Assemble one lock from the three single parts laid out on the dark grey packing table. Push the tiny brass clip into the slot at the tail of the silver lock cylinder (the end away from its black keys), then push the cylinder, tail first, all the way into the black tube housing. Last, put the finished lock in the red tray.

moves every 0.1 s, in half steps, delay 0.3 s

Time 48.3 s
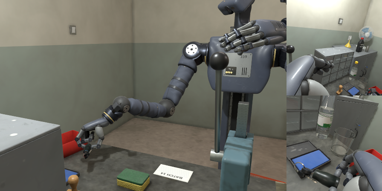C513 R448606459491590457403483485008t517530606i518563608m506545563r490542556l478542551e527589544 L564508422432557545568529567096t515512623i521394624m504394625r487393622l472396602e655551445

R539504506502462495500
R538504508502464495500
R538504508503464497500
R539504506503464497500
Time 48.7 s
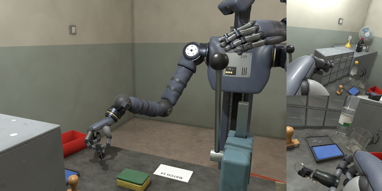C513 R457607461505591459410486458008t517530606i518563608m506545563r490542556l478542551e524590553 L564508422432557545568529567096t515512623i521394624m504394625r487393622l472396602e655551445

R539504506502464495500
R539504506502464495500
R540506508503464497500
R540506508503464497500
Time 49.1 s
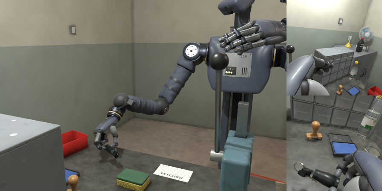C513 R465608462517592463423489437008t517530606i518563608m506545563r490542556l478542551e521590557 L564508422432557545568529567096t515512623i521394624m504394625r487393622l472396602e655551445

R544512508503464497500
R553526509503466497500
R552534507503472497500
R541528505501480497500
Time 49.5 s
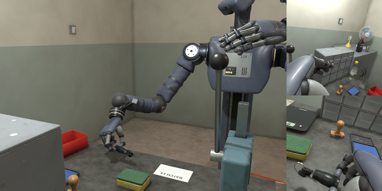C513 R476609464529592473446493416008t517530606i518563608m506545563r490542556l478542551e518588562 L564508422432557545568529567096t515512623i521394624m504394625r487393622l472396602e655551445

R526516505501488497500
hold
hold
R500500500
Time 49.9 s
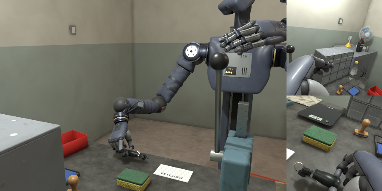C513 R486616466535592481463495407008t517530606i518563608m506545563r490542556l478542551e519589563 L564508422432557545568529567096t515512623i521394624m504394625r487393622l472396602e655551445

hold
R500504500
R500512500
R500518500
R500518500
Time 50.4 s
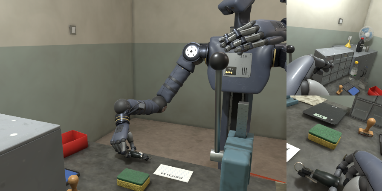C513 R487616466536591481463495407008t517530606i518563608m506545563r490542556l478542551e519589563 L564508422432557545568529567096t515512623i521394624m504394625r487393622l472396602e655551445

R500514500t501512494i502486493
R500508500t500501500i500498500
Rt500498500i500501500
Rt500497501i500502500
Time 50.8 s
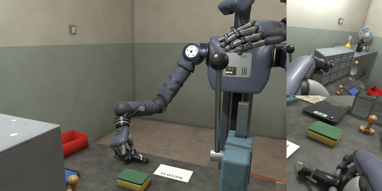C513 R487620466536591481463495407008t517530606i518563608m506545563r490542556l478542551e520590563 L564508422432557545568529567096t515512623i521394624m504394625r487393622l472396602e655551445

R500504500t500496501i500503499
Rt499493500i499507500m500499502r500499502l500499501
Rt498488501i499511500m500499506r500499504l500499502
Rt499492500m500499508l501498505
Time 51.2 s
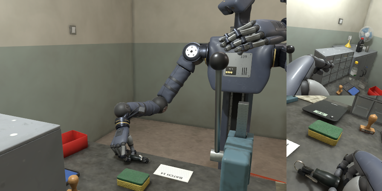C513 R487620466536591481463495407012t517528607i518565608m506545563r490542556l478542551e520590563 L564508422432557545568529567096t515512623i521394624m504394625r487393622l472396602e655551445

Rt500497499i500504499m500499507r500499506l501499503
Rm500500505l501498505
R500492500501500504500m500501503r500500504
R503476501505500513500m500501502r500500502l500499504
